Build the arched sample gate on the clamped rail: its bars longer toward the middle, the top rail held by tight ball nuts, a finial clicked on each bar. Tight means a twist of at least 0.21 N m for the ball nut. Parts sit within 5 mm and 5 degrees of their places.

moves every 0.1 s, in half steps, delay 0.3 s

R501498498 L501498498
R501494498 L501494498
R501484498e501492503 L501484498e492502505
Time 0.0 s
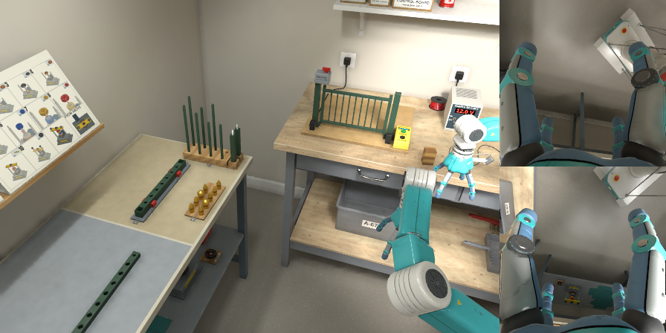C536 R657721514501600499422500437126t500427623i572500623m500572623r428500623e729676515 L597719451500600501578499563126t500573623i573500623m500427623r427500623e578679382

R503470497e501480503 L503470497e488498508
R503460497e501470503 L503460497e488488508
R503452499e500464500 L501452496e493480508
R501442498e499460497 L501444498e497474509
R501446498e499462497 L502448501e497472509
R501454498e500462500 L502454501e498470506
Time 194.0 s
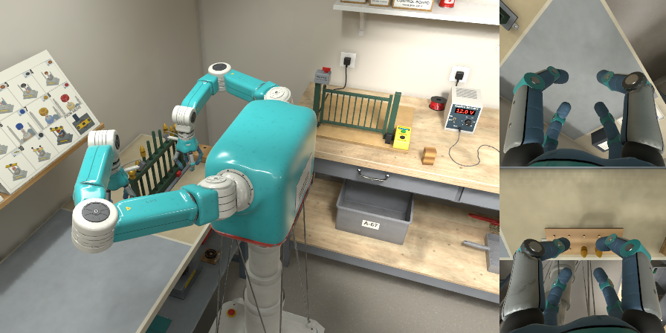C536 R439745579500600500591500541046t500470623i530500623m500530623r470500623e467682645 L396712488500600500596500471050t500532623i532500623m500468623r468500623e409666417

R553562507
R531552503
R515530501
hold
hold
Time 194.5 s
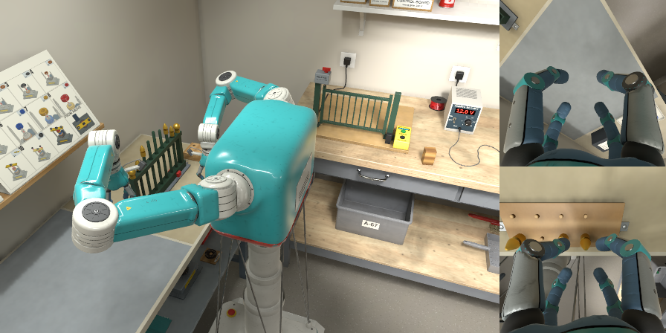C536 R458764582500600500591500540046t500470623i530500623m500530623r470500623e475694651 L396712488500600500596500471050t500532623i532500623m500468623r468500623e409666417

hold
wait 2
R498498499
hold
R500498500
hold
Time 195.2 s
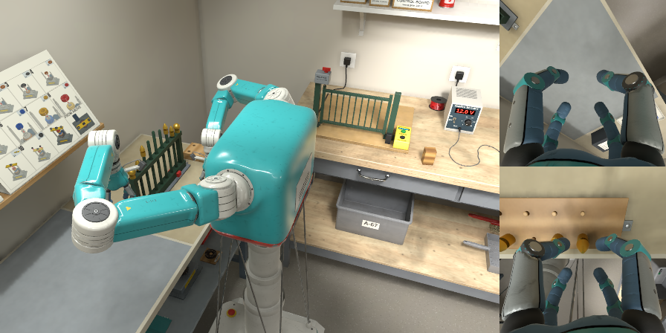C536 R459768582500600500591500541046t500470623i530500623m500530623r470500623e476697651 L396712488500600500596500471050t500532623i532500623m500468623r468500623e409666417

hold
R503508499t500505500i497500500m500496500r504500500
R504522500t500506500i496500500m500495500r505500500
R504534500t500506500m500495500
R503538499t500506500i496500500m500495500r505500500
R503532499t500506500i496500500m500495500r505500500
R503522499t500506500i496500500m500495500r505500500
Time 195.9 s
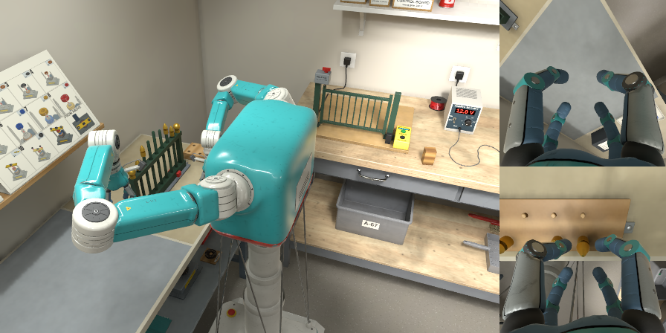C536 R459771582500600500591500541040t500474623i528500623m500527623r473500623e476699651 L396712488500600500596500471050t500532623i532500623m500468623r468500623e409666417

R500510500t500506500i496500500m500495500r505500500
Rt500506500i496500500m500495500r505500500
Rt500506500i496500501m500495500r505500500
Rt500506500i496500501m500495500r505500500
Rt500501500i495500500m500495500r505500500
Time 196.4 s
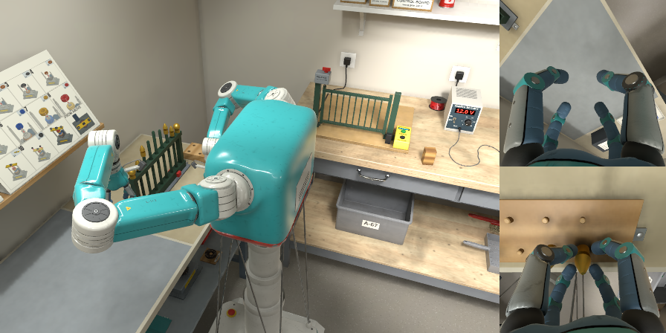C536 R460778582500600500591500541024t500483624i523500623m500520623r480500623e477704650 L396712488500600500596500471050t500532623i532500623m500468623r468500623e409666417

Rt500500499i494500500m500499500r505500500
Ri494500500r505500500
R503494499i499500500m500500499r506500500
R503476499t500507497i492500496m500490496r507500496
R503454499t500515492i479500487m500478488r519500487e492468504
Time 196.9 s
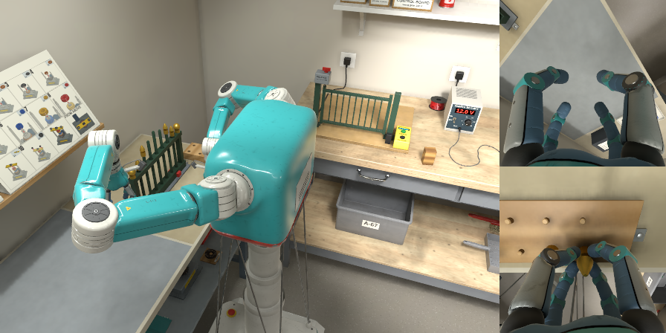C536 R460778582500600500591500541016t500487624i517500624m500516624r486500623e477704650 L396712488500600500596500471050t500532623i532500623m500468623r468500623e409666417

R500440500t500521487i470500479m500470480r528500478
R498432499t500516490i476500485m500476485r521500485
R488418504t500514491i478500486m500477486r519500487
R478406509r519500488
R463402514
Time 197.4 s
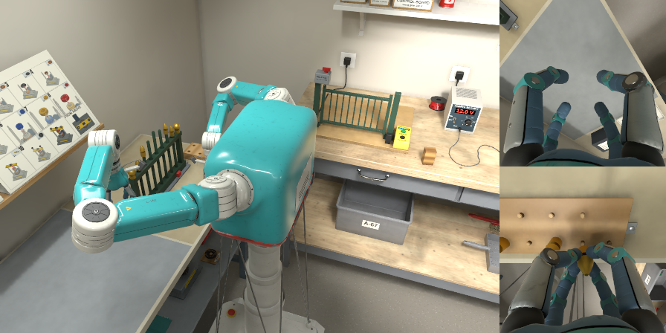C536 R460770582500600500591500541011t500490622i515500623m500514623r490500622e476698651 L396712488500600500596500471050t500532623i532500623m500468623r468500623e409666417

R451406518
R446408520e504432501
R445410522
R445410522
R447412521
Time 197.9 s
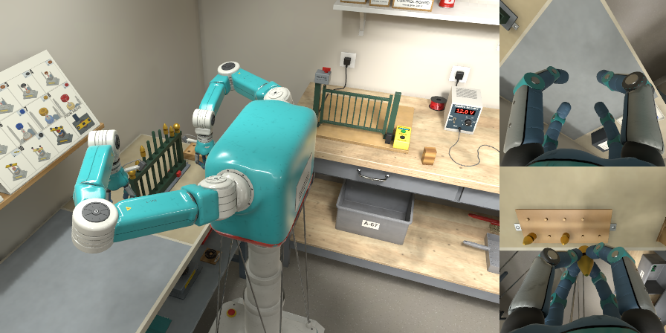C536 R450744586500600500591500541011t500490622i515500623m500514623r490500622e476678652 L396712488500600500596500471050t500532623i532500623m500468623r468500623e408665417

R446410520
R443410521
R435418525
R428430529m500476485r518500488
R417448533
